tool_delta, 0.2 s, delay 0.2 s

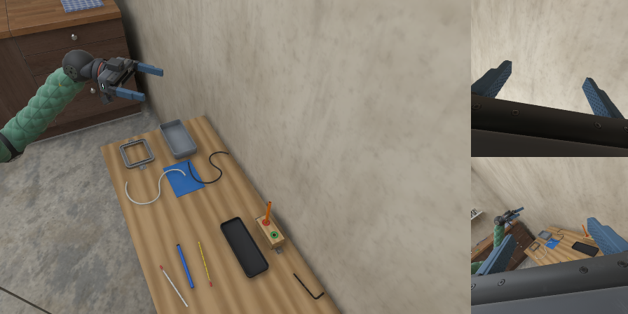R -46 448 63, 17 7 98, 94 28 -18, 110. L -216 532 748, 96 7 -26, 26 1 97, 110. Camera 956, 3 74 67, 100 -3 0

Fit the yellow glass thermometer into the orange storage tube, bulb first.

R535490497500500500500 L464500497500500500500
